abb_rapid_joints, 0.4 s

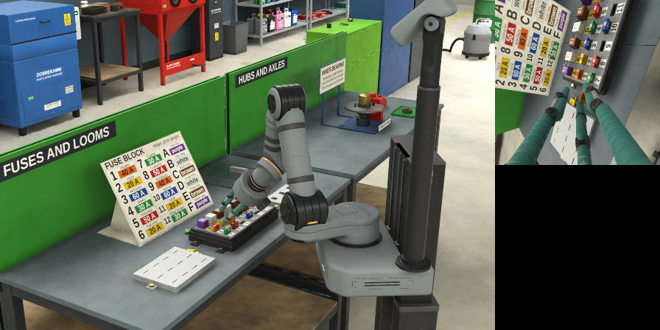R joints -20 91 18 147 -22 -34 -141, 406 -306 955, 44 -52 -73, -88 -43 -22, 34. Torso joints 748. Base. Camera 426 1730 1875, -4 -94 -35, -100 4 0
MoveAbsJ [-19.8,91.3,17.9,146.9,-22.5,-33.6,-141.1], vmax, fine, tool0;
g_MoveTo 33.8;
Set_torso [747.7];
Set_base [0.0,0.0,0.0];

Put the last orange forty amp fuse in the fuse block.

MoveAbsJ [-20.6,120.2,45.0,136.3,-36.0,-81.4,-133.1], vmax, fine, tool0;
g_MoveTo 0.0;
Set_torso [745.3];
